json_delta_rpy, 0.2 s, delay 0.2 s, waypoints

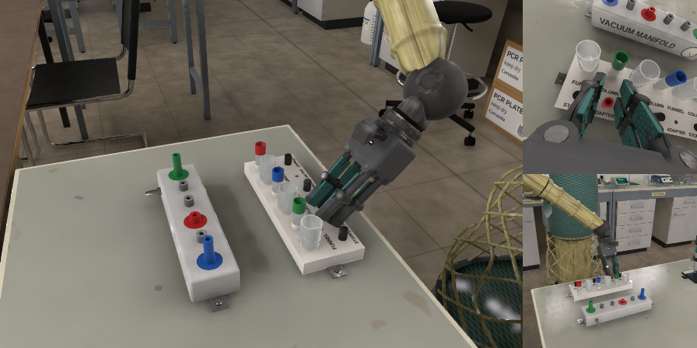R 676 170 57, 64 15 -76, 23 -97 1, 26. Camera 843 707 497, -9 -82 -57, -99 11 1

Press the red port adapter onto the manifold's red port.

{"arm": {"position": {"x": 0.3, "y": 0.5, "z": -0.6}, "rotation": {"roll": 0.1, "pitch": 0.1, "yaw": 0.1}, "grip": 0.00}}
